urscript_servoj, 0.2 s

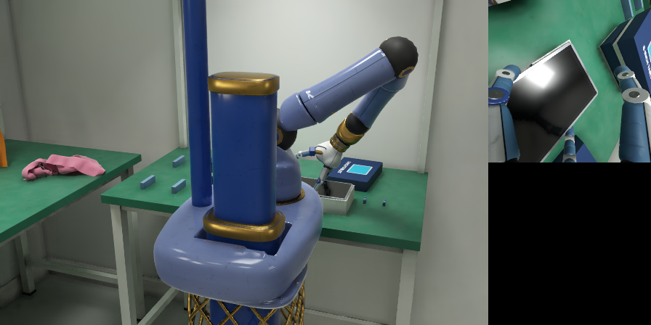R joints 78 54 58 129 -17 35 -39, 374 -12 876, 3 61 -79, 88 36 31, 142, tips 0 -87 143, 71 41 147, -67 39 146. Torso joints 555. Base. Camera -1147 -365 1463, 89 33 -32, 34 -94 -1
servoj([1.3575, 0.9505, 1.0153, 2.2512, -0.3032, 0.6097, -0.6842])
rq_move(0)
set_thumb([0.000, -0.087, 0.143])
set_index([0.071, 0.041, 0.147])
set_middle([-0.067, 0.039, 0.146])
set_torso([0.555])
set_base([0.000, 0.000, 0.0000])

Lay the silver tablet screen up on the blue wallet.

servoj([1.3266, 0.9419, 0.9974, 2.2407, -0.3056, 0.6124, -0.6635])
rq_move(16)
set_thumb([0.000, -0.078, 0.147])
set_middle([-0.056, 0.025, 0.150])
set_base([0.000, 0.000, -0.0002])
